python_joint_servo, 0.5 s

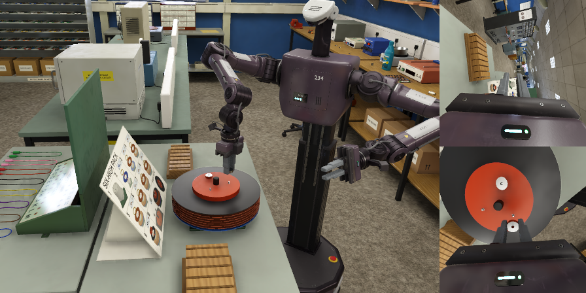R joints 112 24 -118 86 -72 21 -114, 543 -134 1017, 0 0 -100, -100 10 0, 23. L joints 37 81 -58 120 13 -9 149, 596 229 1142, 89 -44 -7, -6 -26 96, 16. Torso joints 778. Base. Camera 1569 449 1680, -77 -47 -44, -53 85 2
right.servo_j([1.946, 0.423, -2.068, 1.496, -1.254, 0.360, -1.996])
right.gripper.move(0.023)
left.servo_j([0.648, 1.417, -1.010, 2.090, 0.229, -0.150, 2.601])
left.gripper.move(0.016)
torso.move(0.778)
base.move(0.000, 0.000, 0.000)

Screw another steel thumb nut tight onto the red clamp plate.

right.servo_j([1.942, 0.420, -2.069, 1.493, -1.252, 0.357, -1.996])
right.gripper.move(0.000)
left.servo_j([0.648, 1.417, -1.010, 2.089, 0.230, -0.149, 2.602])
